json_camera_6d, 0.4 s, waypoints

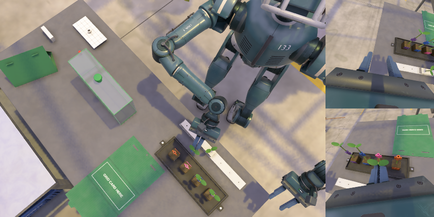R 127 164 1012, -37 85 38, -89 -45 13, 3. L 423 343 931, -53 66 53, -66 -72 22, 42. Base. Camera 1160, 0 -30 -95
{"right": {"position": [0.127, 0.164, 1.012], "rotation": [-0.277, 0.288, -0.917, -0.886, -0.445, 0.128], "gripper": 0.003}, "left": {"position": [0.423, 0.343, 0.931], "rotation": [-0.524, 0.236, -0.819, -0.663, -0.716, 0.218], "gripper": 0.042}, "base": [0.000, 0.000, 0.000]}

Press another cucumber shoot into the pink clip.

{"right": {"position": [0.123, 0.169, 1.009], "rotation": [-0.323, 0.257, -0.911, -0.837, -0.527, 0.148], "gripper": 0.006}, "left": {"position": [0.423, 0.343, 0.932], "rotation": [-0.524, 0.236, -0.818, -0.663, -0.716, 0.218], "gripper": 0.042}, "base": [0.000, 0.000, 0.000]}
